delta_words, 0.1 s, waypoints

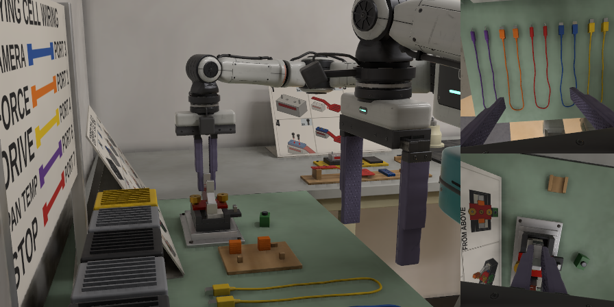R -59 328 1173, 0 100 0, 99 0 16, 15. L 176 239 627, 0 100 0, -24 0 97, 128. Base. Camera 420, 0 21 98, 100 2 0

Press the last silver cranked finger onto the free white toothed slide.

R right 0 open 11 L right 1 away 1 B500500500
